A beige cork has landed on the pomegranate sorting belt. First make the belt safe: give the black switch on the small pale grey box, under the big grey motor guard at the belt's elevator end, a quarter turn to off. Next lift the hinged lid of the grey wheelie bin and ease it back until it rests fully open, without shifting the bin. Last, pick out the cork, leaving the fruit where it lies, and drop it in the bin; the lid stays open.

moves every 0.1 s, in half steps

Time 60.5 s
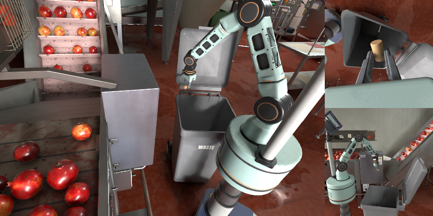C538 R551661511507598521447486583022e591529454

R609632548492526490500
R611634549492526490500
R613632547494526491500
R615632546496524491500
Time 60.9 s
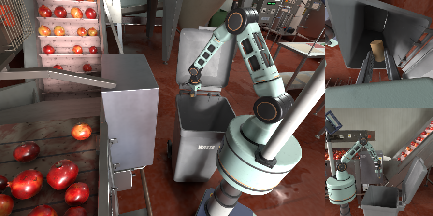C538 R568682519515598514458493591022e587540468

R616630542496522491500
R617630538496522491500
R620628532496520489500
R619624528498518489500
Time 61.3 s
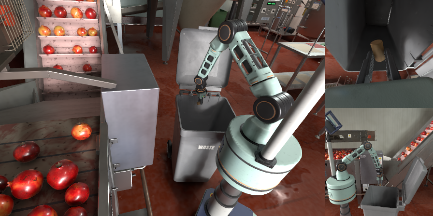C538 R587703525522597510469497595022e585555482

R613614518498516489500
R601600514498512491500
R584580507499510494500
R565560503499506494500
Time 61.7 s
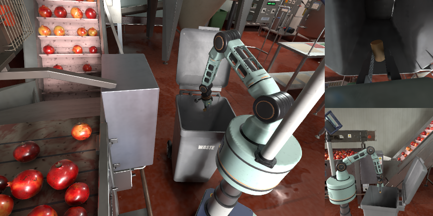C538 R602718527527596507476500597022e586570491

R539536500
R521516498500502498500
hold
hold
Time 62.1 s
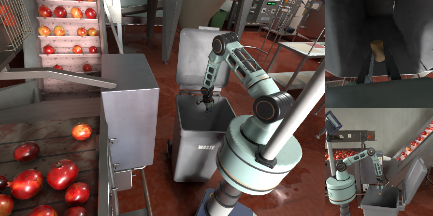C538 R606722527528596507477500597022e585574493

hold
hold
R502500500500500500540
R502500500500500500540
R502500500500500500540
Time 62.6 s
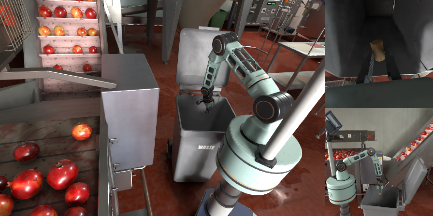C538 R606722527528596507477500597030e586574493

R500498500500500500540
R498498500500500500539
hold
hold
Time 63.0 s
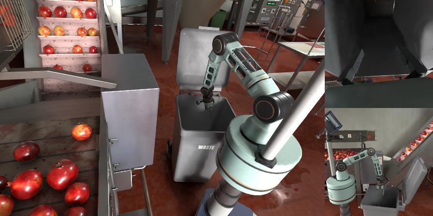C538 R606722527528596507477500597080e586574493

R500500500
R500484500
R500454500
R500418500
